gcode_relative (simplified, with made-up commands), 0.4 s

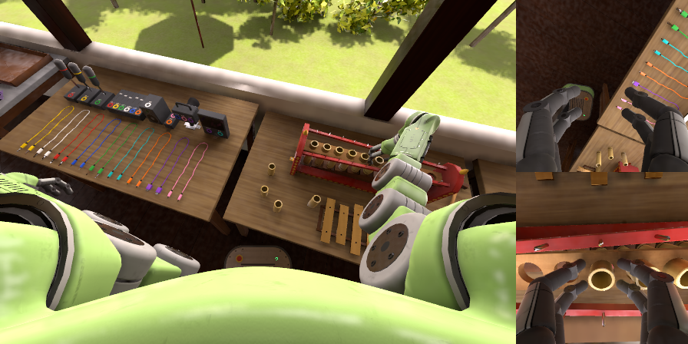R 531 -558 183, 2 0 -100, 32 95 0, 45, tips 18 -31 147, 18 30 146, -18 30 146, -18 -30 146. L 259 599 388, 0 0 -100, 99 15 0, 64, tips 18 40 147, 18 -39 146, -18 -39 146, -18 40 146. Base. Head 0 63. Camera 96 -1 926, 45 0 -89, 0 -100 0

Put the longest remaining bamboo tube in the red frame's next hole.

T1 G91 G1 X-0.1 Y-1.3 Z9.6 A0.0 B0.0 C0.0 S45.5
T2 G91 G1 X0.0 Y0.0 Z0.0 A0.0 B0.0 C0.0 S64.1
